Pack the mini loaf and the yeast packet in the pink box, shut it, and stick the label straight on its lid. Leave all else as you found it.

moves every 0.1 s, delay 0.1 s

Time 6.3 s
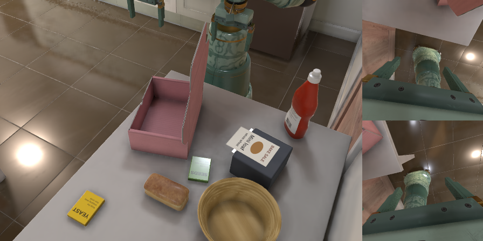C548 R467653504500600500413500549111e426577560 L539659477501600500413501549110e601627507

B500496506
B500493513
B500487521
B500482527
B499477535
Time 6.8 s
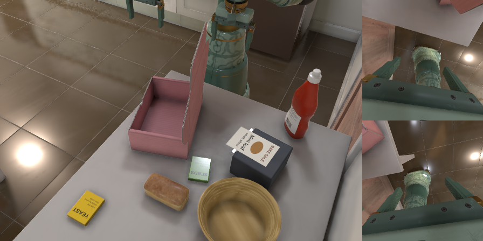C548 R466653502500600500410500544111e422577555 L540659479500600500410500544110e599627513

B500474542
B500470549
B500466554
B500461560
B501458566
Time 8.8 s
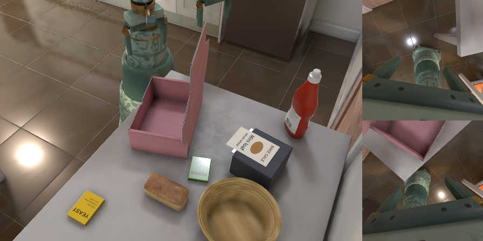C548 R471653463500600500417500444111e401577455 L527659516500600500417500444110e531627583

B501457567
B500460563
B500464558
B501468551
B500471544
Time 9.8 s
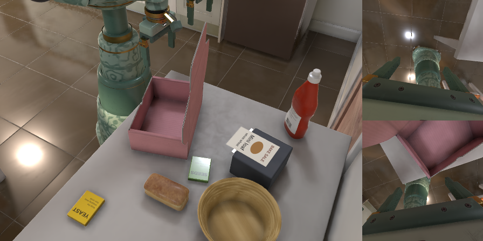C548 R481653454500600500442500419111e421577420 L516659523500600501442501419110e493627587

B500497503
B500495500
B502489499
B503483500
B504476500
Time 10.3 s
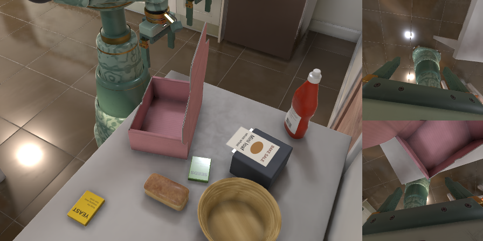C548 R480653451500600500442500418111e421577417 L514659521500600500443500418110e491627585

B505470500
B506465500
B507460500
B508455500
B508451500
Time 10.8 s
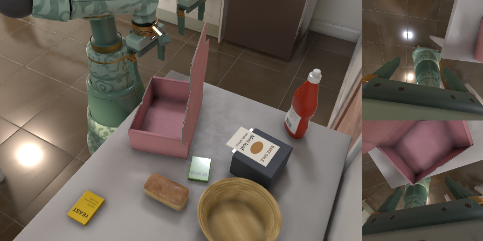C548 R472653435500600500442500418111e413577402 L506659504500600500443500418110e483627570

B509447500
B509444500
B510442500
B510440500
B510439500
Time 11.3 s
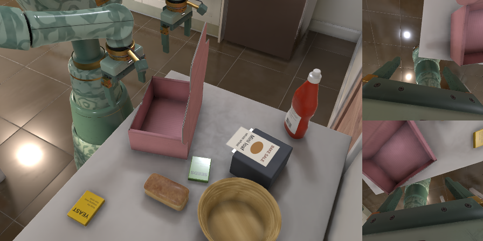C548 R459653408500600500442500418111e401577376 L494659478500600501443500418110e471627544

B510437500
B511437499
B511439499
B510440500
B510442500
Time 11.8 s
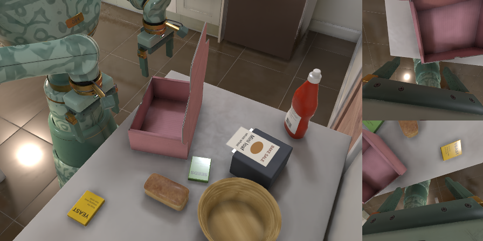C548 R444653375500600500442500418111e384577341 L478659445500600501442501418110e454627509

B509444500
B509449500
B508453500
B508456500
B507460500
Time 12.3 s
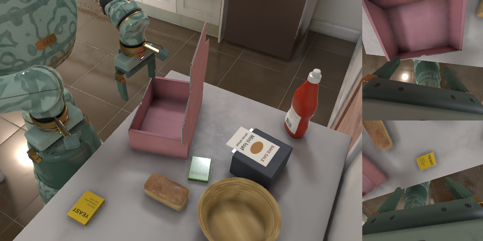C548 R432653351500600500442500418111e372577316 L466659420500600501442501418110e442627484

B506466500
B504472500
B503478500
B503484500
B502490500
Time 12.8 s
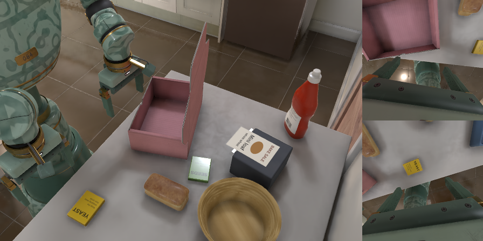C548 R425653338500600500442500418111e366577304 L460659408500600501442501418110e436627472

hold
hold
hold
hold
hold
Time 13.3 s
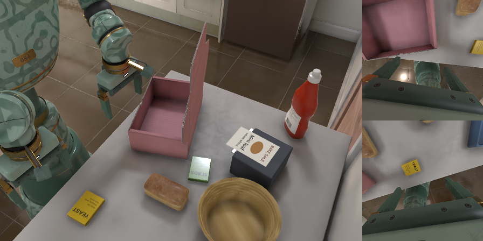C548 R425653338500600500442500418111e365577303 L460659407500600501443500418110e436627471

hold
R500500501501501500500
R501500506503503500500
R503500512507508499500e499500500
R505500518512514498500e499499499
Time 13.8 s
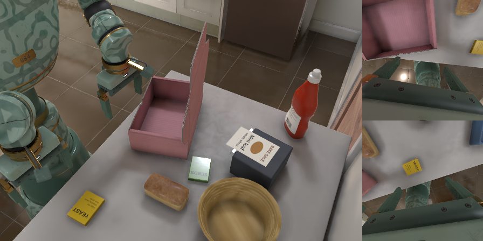C548 R426653339500600503440503420111e365577303 L460659407500600501442500418110e436627471

R508498525518521498500e497500499
R512495531523527499500e496503500
R518489534527533500500e496502500
R524483535531539502500e496502500
R530477532534544504500e495504500
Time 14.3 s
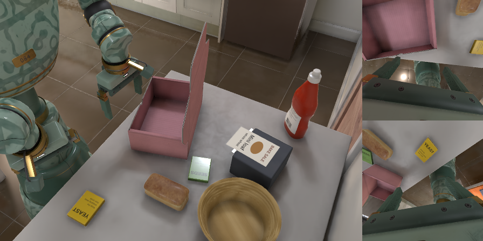C548 R434649355514590542408528471111e364578303 L459659407500600501443500418110e436627471

R535471525537547506500e494503499
R540468515538548508500e494503499
R543466504539547510500e495503500
R542468493538546511500e494503500
R539470483536543510500e494503500
